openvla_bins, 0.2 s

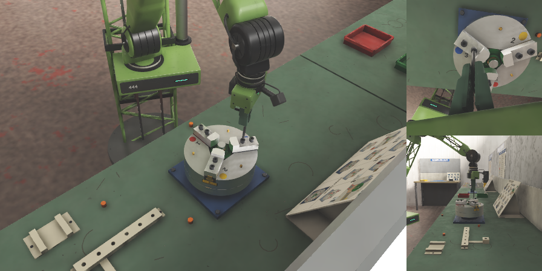R 104 -30 922, -2 70 72, -44 64 -63, 5. Base. Camera 838, 2 -70 -72

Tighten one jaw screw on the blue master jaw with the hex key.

127 128 127 130 85 83 0 128 128 128
